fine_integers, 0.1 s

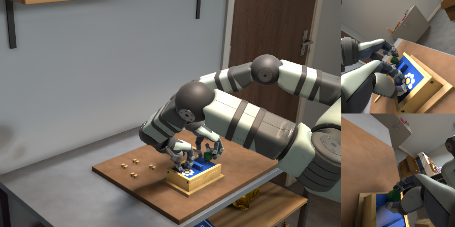R 480 -52 89, 0 0 -100, -83 -55 0, 31, tips 13 17 105, 20 61 106, 6 61 105, -8 34 55. L 507 44 77, -5 -20 -98, 19 96 -21, 14, tips 12 -26 104, 20 -53 105, 6 -52 105, -8 -34 55. Base. Camera -125 1116 771, 50 -78 -38, -83 -56 4
48030,-5225,8910,-27658,14828,-59,3130,1267,1733,10465,1991,6126,10555,574,6120,10535,-828,3376,5507,50700,4437,7726,-2997,-30848,3249,1391,1248,-2607,10444,2003,-5270,10550,576,-5246,10550,-828,-3370,5502,0,0,0

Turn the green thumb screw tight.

48013,-5262,8951,-27538,15078,-49,2660,1267,2033,10465,1991,5726,10555,574,5820,10535,-827,3351,5465,50721,4488,7504,-2989,-30837,3255,1716,1126,-2293,10522,2005,-5264,10551,578,-5239,10552,-826,-3369,5512,-3,-3,2
